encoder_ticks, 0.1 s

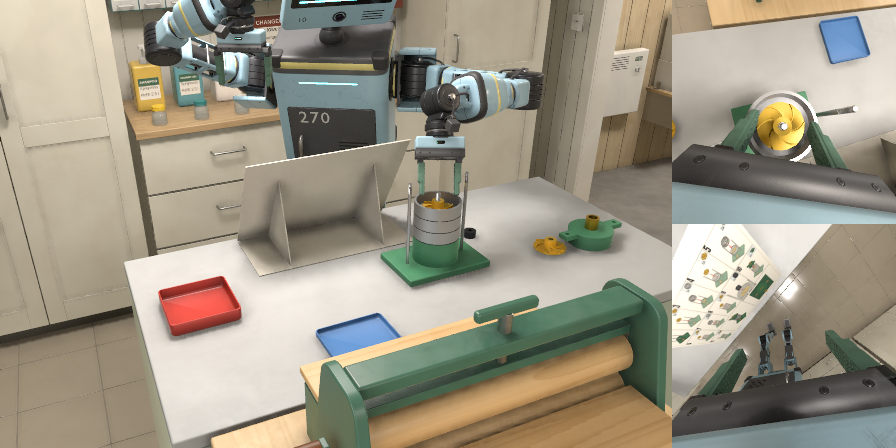R joints 137 34 -75 98 -61 115 -107, 402 -160 398, 0 0 -100, 0 -100 0, 110. L joints 118 62 -90 110 71 -77 -122, 554 334 195, 50 6 -86, 13 -99 1, 68. Torso joints 462. Base. Camera 1927 348 794, -88 -16 -45, -18 98 -2
3610,2435,1191,3159,1359,3353,836,110,3386,2754,1018,3302,2855,1167,657,68,462,0,0,2048

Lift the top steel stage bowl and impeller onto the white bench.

3610,2435,1191,3158,1359,3353,836,110,3370,2755,1013,3310,2839,1179,671,68,462,0,0,2048
